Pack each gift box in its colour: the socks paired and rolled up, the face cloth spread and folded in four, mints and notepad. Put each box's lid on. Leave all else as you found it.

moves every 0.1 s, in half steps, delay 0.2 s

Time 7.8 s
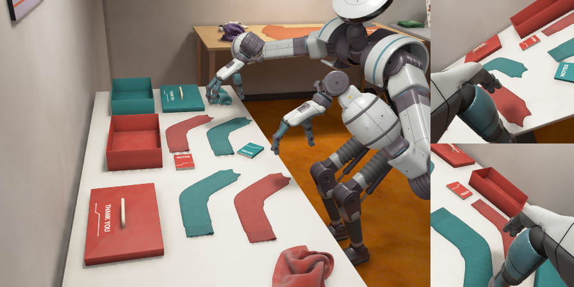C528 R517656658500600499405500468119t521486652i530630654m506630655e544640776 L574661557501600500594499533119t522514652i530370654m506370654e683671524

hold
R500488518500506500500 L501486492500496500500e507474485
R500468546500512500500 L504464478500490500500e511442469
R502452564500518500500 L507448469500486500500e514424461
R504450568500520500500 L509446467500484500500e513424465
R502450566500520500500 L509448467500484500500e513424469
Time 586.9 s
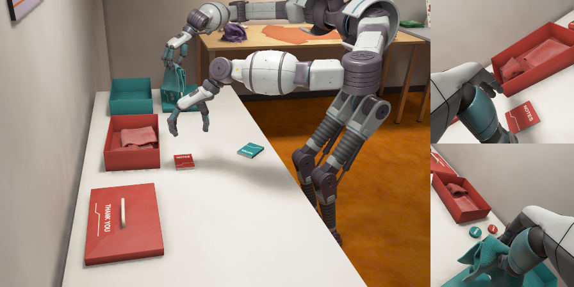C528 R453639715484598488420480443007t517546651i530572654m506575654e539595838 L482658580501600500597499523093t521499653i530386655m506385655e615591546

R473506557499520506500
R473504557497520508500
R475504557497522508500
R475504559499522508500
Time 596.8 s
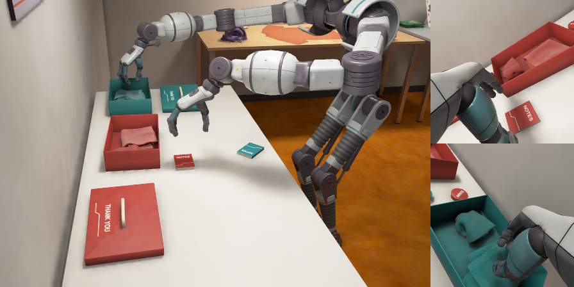C528 R400663731501600506423505436033t521531653i530584655m506585655e516602802 L482658580501600500597499523093t521499653i530386655m506385655e615591546

R525494484509468485500e484486461
R515496491505480491500
hold
hold
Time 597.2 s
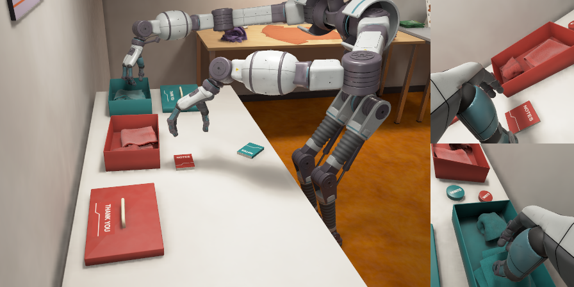C528 R406662727509599513442516420032t521532653i530584655m506584655e513600793 L482658580501600500597499523093t521499653i530386655m506385655e615590546

hold
hold
Rt500495501i499506502m500496497
Rt500481502i497518502m501480483
Rt500466501i494534501m501474463
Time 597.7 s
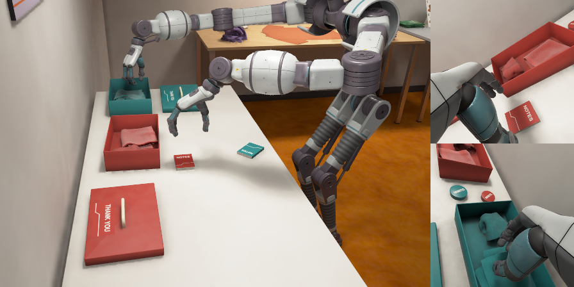C528 R406662728510599513442517420032t521532653i530584655m506584655e513600793 L482658580501600500597499523093t521499653i530386655m506385655e615590546

Rt500463498i493534497m502478451
Rt501475497m501490459
Rt500485497i497513497m501498477
Rm501500491
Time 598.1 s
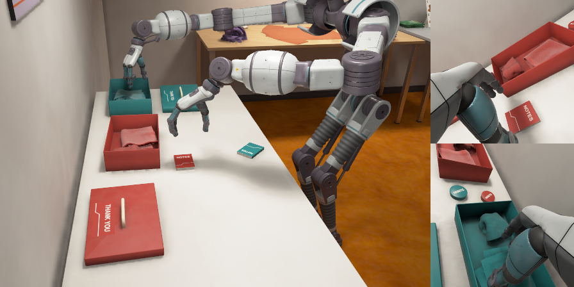C528 R406662728510599513442517420065t521501655i524617656m507557617e513600793 L482658580501600500597499523093t521499653i530386655m506385655e615590546

Rm500500497
R500502500t500504501i500499500
R496504498500506500500i500496501m500500499
R492508499498514502500t500507502
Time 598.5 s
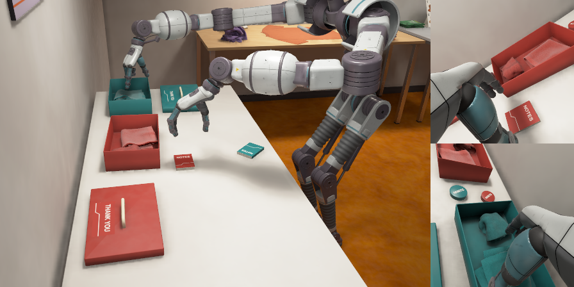C528 R406662728510599513442517420085t521487652i522628653m508555594e513600793 L482658580501600500597499523093t521499653i530386655m506385655e615590546

R490510499496516504500t500513502i500492502m500500497
R490510501496516504500t500503500i500500499m500499500
R490508499496516502500t500503499i500499499m500500501
R490510499498516502500t500500499i500498498m500500501
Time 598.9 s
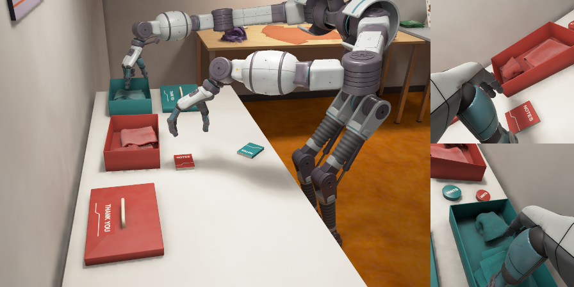C528 R404663727509599511436515425072t522495654i522619656m508555592e513600794 L482658580501600500597499523093t521499653i530386655m506385655e615590546

R490510499498516504500t500506500i500497498
R490510499496516504500t500508500
R490508501496518504500t499510500i499496499
R490510501496516504500t499510500i499493500
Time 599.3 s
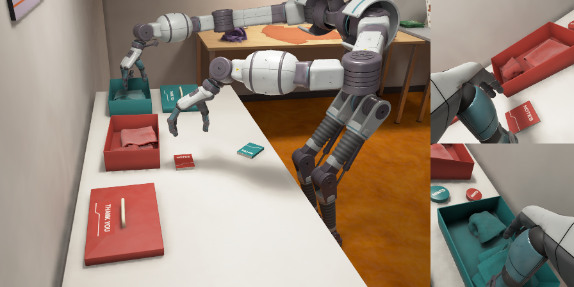C528 R402665727509599508427512433064t522499654i522612656m508554593e514602794 L482658580501600500597499523093t521499653i530386655m506385655e615590546

R494520501t500503500i500496500
R498534500500502502500t500503500i500496500e502508500
R502540500t500502500i500496500
R502538500
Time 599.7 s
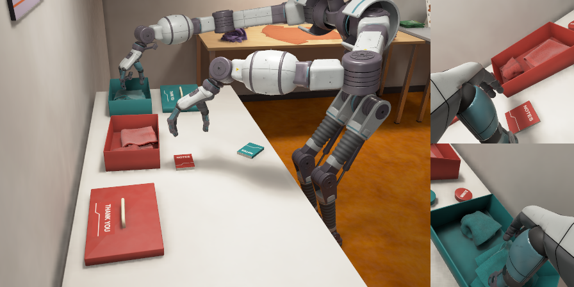C528 R400669727507600505420509440051t521510654i521606655m508554593e514604795 L482658580501600500597499523093t521499653i530386655m506385655e615591546

R500538500t500499500i500501500
R500538500t500504500i500496500m500500499
R502538500498498500500t500499500i500499500m501500500
R502536500i500501500m500500501
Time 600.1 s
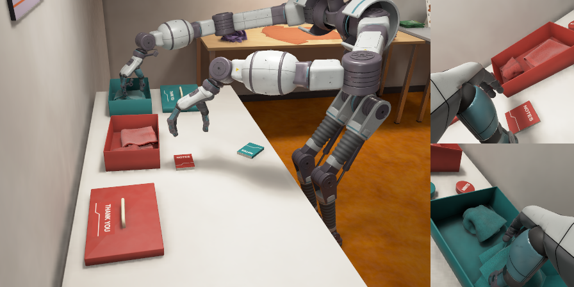C528 R400677727507600505420509441047t521511654i521603655m508554593e515606794 L482658580501600500597499523093t521499653i530386655m506385655e615591546

R500522500t501507499i501494499m500500499
R500508500500500502500t500501500i500500499m499500500
Rt500502500i500498500
Rt500498500i500503500m500500501
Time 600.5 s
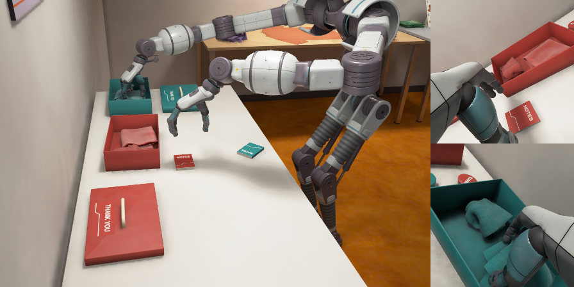C528 R400684727507600505420508440045t521512653i522602655m509554593e515610793 L482658580501600500597499523093t521499653i530386655m506385655e615591546

hold
R500506500i500501500
R502510500t500501500
R504512500498500502500
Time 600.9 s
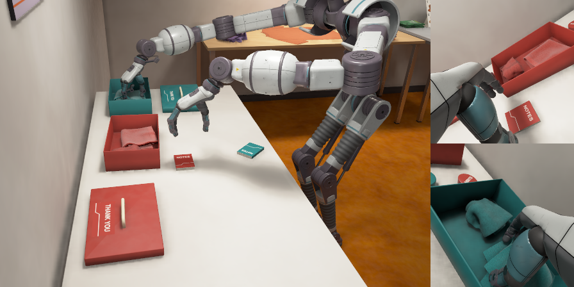C528 R400684727506600505420508440044t522514653i522601654m508554593e515610793 L482658580501600500597499523093t521499653i530386655m506385655e615591546

R502512502498498502500i500499500
R502512502498498502500
R502512500
R502512500
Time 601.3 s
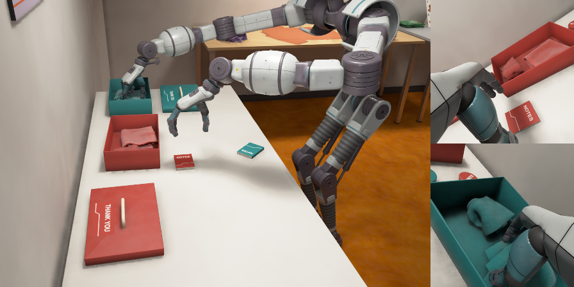C528 R401686727505600504421506439043t522515653i521602654m508554593e516612794 L482658580501600500597499523093t521499653i530386655m506385655e615591546

hold
hold
R504510502502498498500i500499500
Rt500508499i501491500m500500498
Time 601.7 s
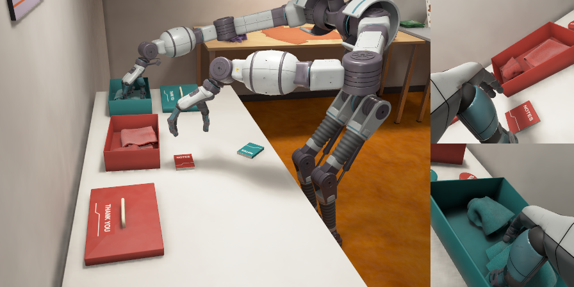C528 R401686727503600503421504439043t522515653i521601654m508554593e516612795 L482658580501600500597499523093t521499653i530386655m506385655e615591546

R504510500502498496500t501519498i503481499m500499496
R504510500503498494500t502529496i504470496
R504508502503496494500t502528494i504471494m500500496
R502508502504496496500t501517496i502482496m500500496
